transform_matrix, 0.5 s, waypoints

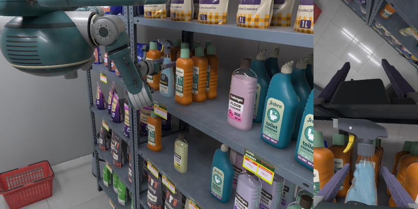R 448 -323 1377, 85 -53 0, -53 -85 0, 80. L 293 -34 1373, 0 0 -100, 0 -100 0, 80. Camera -786 -523 1647, 91 20 -36, 21 -98 0
right matrix: -0.001 -0.531 0.847 0.448 0.002 -0.847 -0.531 -0.323 1.000 0.001 0.002 1.377; gripper: 0.080
left matrix: 1.000 0.003 0.001 0.293 0.003 -1.000 0.000 -0.034 0.001 0.000 -1.000 1.373; gripper: 0.080

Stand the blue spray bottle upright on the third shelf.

right matrix: 0.001 -0.530 0.848 0.449 0.002 -0.848 -0.530 -0.323 1.000 0.002 0.000 1.376; gripper: 0.040
left matrix: 1.000 0.002 0.001 0.293 0.002 -1.000 0.000 -0.034 0.001 0.000 -1.000 1.373
